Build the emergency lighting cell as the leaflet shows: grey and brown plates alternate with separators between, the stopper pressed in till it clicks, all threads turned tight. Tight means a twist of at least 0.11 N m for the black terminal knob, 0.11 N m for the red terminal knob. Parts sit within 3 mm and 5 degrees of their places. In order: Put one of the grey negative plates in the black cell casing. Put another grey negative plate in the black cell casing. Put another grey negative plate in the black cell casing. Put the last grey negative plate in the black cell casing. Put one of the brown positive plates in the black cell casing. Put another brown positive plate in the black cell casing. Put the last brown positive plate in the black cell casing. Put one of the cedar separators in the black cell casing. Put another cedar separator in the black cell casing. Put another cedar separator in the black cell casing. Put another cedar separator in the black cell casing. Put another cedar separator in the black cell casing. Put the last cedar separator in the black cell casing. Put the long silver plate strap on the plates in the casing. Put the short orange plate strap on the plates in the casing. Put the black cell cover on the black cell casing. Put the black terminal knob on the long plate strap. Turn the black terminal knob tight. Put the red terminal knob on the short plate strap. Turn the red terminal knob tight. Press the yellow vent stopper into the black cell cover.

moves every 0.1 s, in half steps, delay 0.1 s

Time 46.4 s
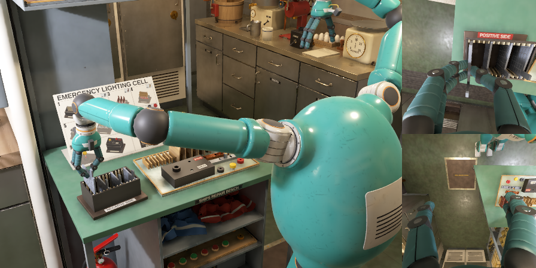C527 R610598635500600500417500445126t500425646i512574647m488574647e674577619 L410677534489599505580506560000t500509645i512493646m488493646e471613482

L496528506490500493500
L491538510484500489500
L495544509488500492500
L499542503
L502528499500500500500
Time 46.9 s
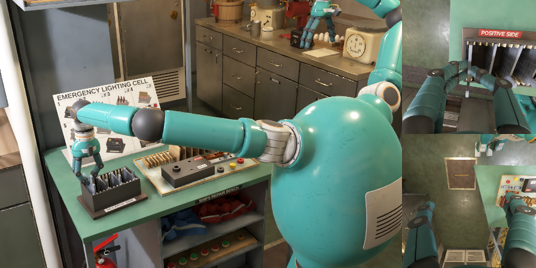C527 R610598635500600500417500445126t500425646i512574647m488574647e674577619 L408685536495600496580506559000t500509645i512493646m488493646e468616491

L502514499
L500504500
hold
hold
hold
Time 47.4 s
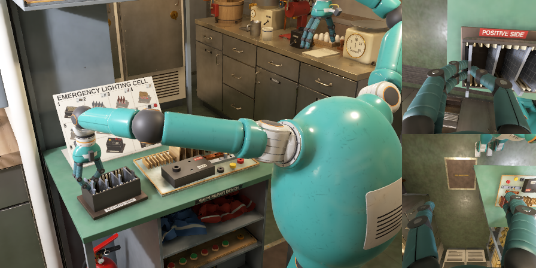C527 R610598635500600500417500445126t500425646i512574647m488574647e674576619 L409689536495600496580506559000t500509645i512493646m488493646e468618492

Lt500485493i500511495m500512495
Lt500495498i500504499m500504499
Lt500501500i500499500m500499500
L499506498t500502500i500498500m500498500
Lt500503499i500496500m500496500
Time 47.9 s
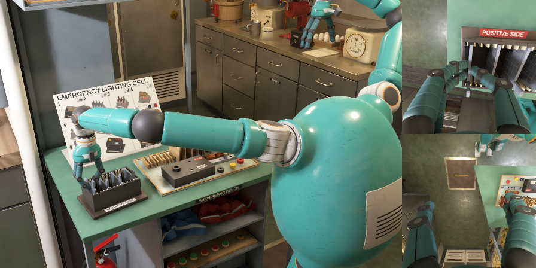C527 R610598635500600500417500445126t500425646i512574647m488574647e674577619 L409689536495600496580506559001t500511645i512493646m488493646e468618492

Lt500503499i500495500m500495500
Li500495501m500495501
Lt500501500i500494501m500494501
L497500499t500499500i500494502m500494502
L497486497i500494502m500494502
